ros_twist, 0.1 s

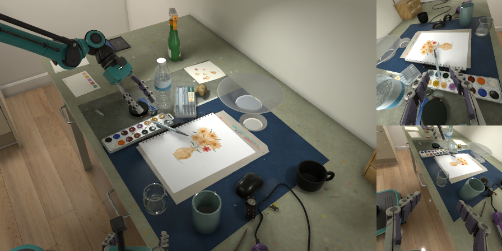R 526 -366 145, 42 64 -64, 83 -55 0, 92. L 766 96 104, 32 -70 -65, -92 -40 -1, 54. Camera 405 -768 868, 38 62 -69, 85 -53 0

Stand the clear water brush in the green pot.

right_twist: {linear: {x: 0.000, y: 0.000, z: 0.000}, angular: {x: 0.00, y: 0.00, z: 0.00}}
right_gripper: {position: 0.092}
left_twist: {linear: {x: 0.001, y: -0.006, z: 0.002}, angular: {x: 0.00, y: 0.00, z: 0.00}}
left_gripper: {position: 0.054}
